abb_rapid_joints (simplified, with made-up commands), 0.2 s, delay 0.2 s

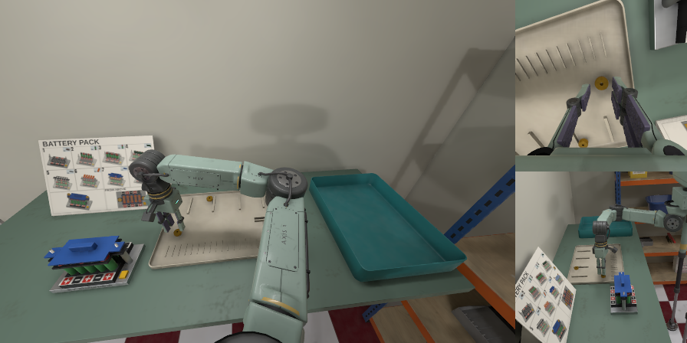R joints 25 94 -83 105 -85 96 -84, 662 226 56, 0 0 -100, 27 96 0, 36. Torso joints 615. Base. Camera 243 -11 561, 81 -10 -58, -12 -99 0
MoveAbsJ [25.1,93.7,-82.8,104.7,-84.6,95.9,-84.0], v10, fine, tool0;
g_MoveTo 35.6;
Set_torso [615.0];
Set_base [0.0,0.0,0.0];

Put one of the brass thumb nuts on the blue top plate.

MoveAbsJ [25.3,91.7,-85.5,105.4,-87.2,93.6,-83.8], v60, fine, tool0;
